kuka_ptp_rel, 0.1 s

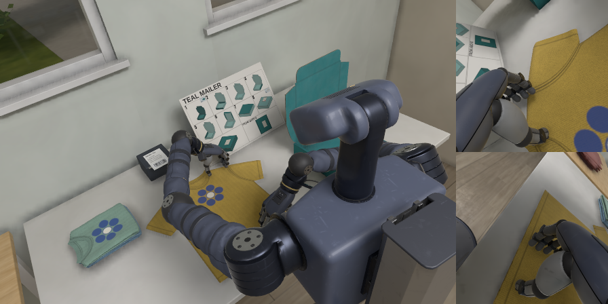R joints 50 30 -70 131 66 -73 -7, 291 24 31, 0 0 -100, -12 99 0, 59, tips 15 10 125, 21 84 126, 4 84 125, -12 85 122, -28 87 109. L joints 71 16 -63 48 93 -73 -61, 661 69 31, 0 0 -100, -12 99 0, 60, tips 15 -9 124, 21 -84 126, 4 -84 125, -12 -85 122, -27 -87 109. Torso joints 614. Base. Camera -266 367 902, 72 -28 -63, -46 -88 -14

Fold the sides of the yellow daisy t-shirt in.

R: PTP_REL {A1 -0.16, A2 0.04, A3 -0.11, A4 -0.11, A5 -0.16, A6 0.14, A7 -0.16}
R: GRIP(59.8)
L: PTP_REL {A1 -0.12, A2 -0.09, A3 0.01, A4 -0.20, A5 -0.04, A6 0.10, A7 -0.19}
L: GRIP(60.5)
